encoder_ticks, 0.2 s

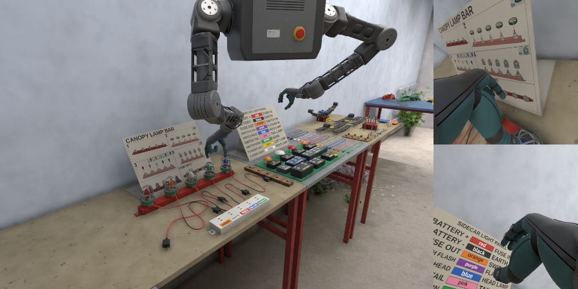R joints -35 82 -37 134 -71 -55 122, 319 -271 325, 57 10 -82, 80 15 58, 42, tips 15 18 124, 24 75 126, 6 75 125, -10 40 66. L joints -28 12 -36 107 143 92 -60, 207 176 119, 0 -6 -100, -21 -98 6, 52, tips 10 1 123, 15 -88 125, 6 -44 74, -10 -40 66. Torso joints 671. Base. Camera -951 530 588, 90 -28 -32, -31 -95 -2
1646,2979,1631,3576,1241,1422,3440,42,15,18,124,24,75,126,6,75,125,-10,40,66,1726,2189,1641,3261,3674,3098,1364,52,10,1,123,15,-88,125,6,-44,74,-10,-40,66,671,0,0,2048

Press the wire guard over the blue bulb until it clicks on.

1644,2989,1631,3582,1244,1416,3443,42,15,18,124,24,75,126,6,75,125,-10,40,66,1740,2174,1628,3208,3640,3102,1388,36,19,-11,124,15,-88,125,6,-43,74,-10,-41,66,669,0,0,2048
